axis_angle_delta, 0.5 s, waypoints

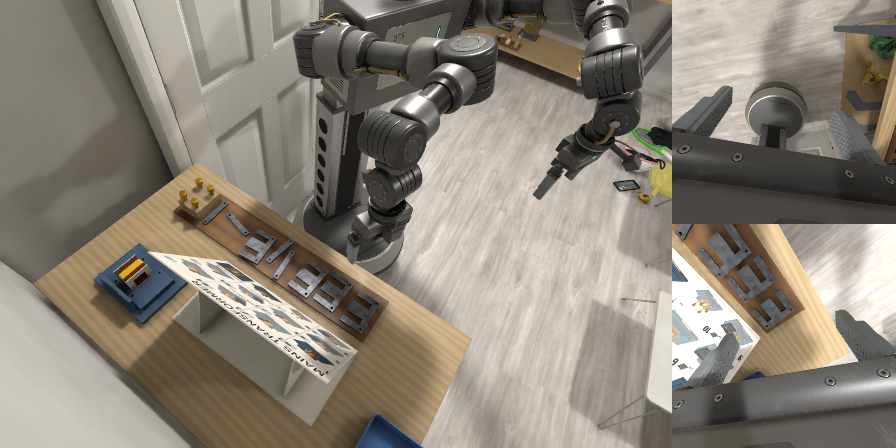R 508 -377 231, 0 0 -100, 0 100 0, 110. L 612 71 280, 0 0 -100, 0 -100 0, 110. Base. Camera 785 -710 901, -45 36 -82, 54 84 7

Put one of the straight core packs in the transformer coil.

right position: -2.6 -1.0 -1.6; rotation: 0.00 0.00 -1.00 28.7; gripper: 9.6
left position: 0.0 0.0 -0.1
base: 0.0 0.0 0.0
